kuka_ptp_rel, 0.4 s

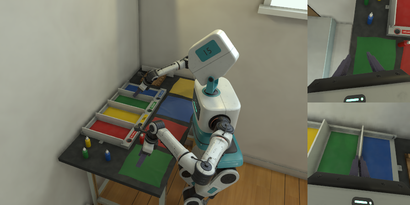R joints 56 83 -65 111 53 -63 61, 508 -494 855, 52 -24 -82, -42 -91 0, 5. L joints 100 62 -88 119 -95 84 -134, 473 254 959, 34 -6 -94, -18 -98 0, 64. Torso joints 304. Base. Camera 454 1217 2058, -4 -80 -60, -100 5 1

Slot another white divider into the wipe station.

R: PTP_REL {A1 0.01, A2 0.04, A3 0.01, A4 0.10, A5 -0.02, A6 -0.04, A7 0.05}
R: GRIP(26.3)
L: PTP_REL {A1 0.01, A2 0.08, A3 0.01, A4 0.07, A5 0.01, A6 -0.01, A7 -0.01}
